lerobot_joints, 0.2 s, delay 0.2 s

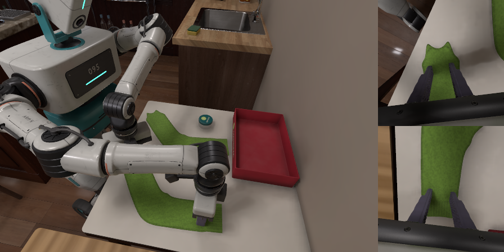R joints 97 15 -100 40 -80 90 -168, 635 -201 14, 1 0 -100, -21 98 0, 42. L joints 116 -15 -110 78 -58 71 -135, 368 -143 14, 1 0 -100, 63 78 0, 38. Torso joints 211. Base. Camera 673 -439 595, -26 67 -70, 92 40 4
{"right_j1.pos": 96.9, "right_j2.pos": 15.4, "right_j3.pos": -99.9, "right_j4.pos": 39.8, "right_j5.pos": -79.6, "right_j6.pos": 89.8, "right_j7.pos": -168.3, "right_grip.pos": 32, "left_j1.pos": 116.0, "left_j2.pos": -15.4, "left_j3.pos": -109.9, "left_j4.pos": 77.9, "left_j5.pos": -58.5, "left_j6.pos": 71.4, "left_j7.pos": -135.4, "left_grip.pos": 30, "t1.pos": 210.9, "forward.pos": 0.0, "left.pos": 0.0, "turn_left.pos": 0.0}

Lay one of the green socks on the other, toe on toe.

{"right_j1.pos": 96.7, "right_j2.pos": 15.0, "right_j3.pos": -99.9, "right_j4.pos": 39.0, "right_j5.pos": -79.5, "right_j6.pos": 89.9, "right_j7.pos": -168.7, "right_grip.pos": 25, "left_j1.pos": 115.4, "left_j2.pos": -15.2, "left_j3.pos": -110.2, "left_j4.pos": 77.8, "left_j5.pos": -58.5, "left_j6.pos": 71.2, "left_j7.pos": -135.6, "left_grip.pos": 22, "t1.pos": 210.3, "forward.pos": 0.1, "left.pos": 0.0, "turn_left.pos": 0.0}
